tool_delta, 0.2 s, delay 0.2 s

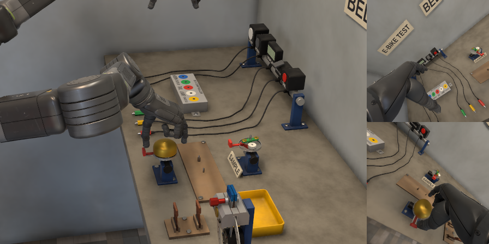R -24 783 1236, 0 100 -1, 97 0 24, 52, tips 15 1 125, 14 93 125, 6 44 74, -10 40 66, -21 39 60. L -13 546 1530, 0 100 0, -99 0 -15, 96, tips 15 12 123, 21 -106 124, 4 -106 125, -13 -107 122, -28 -104 102. Base. Camera 884, 1 51 86, 100 -2 0

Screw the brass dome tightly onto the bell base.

R500500512500500426500t500500500i500500500m500500500r500500500l500500500 L501500500500500500500 B500500500
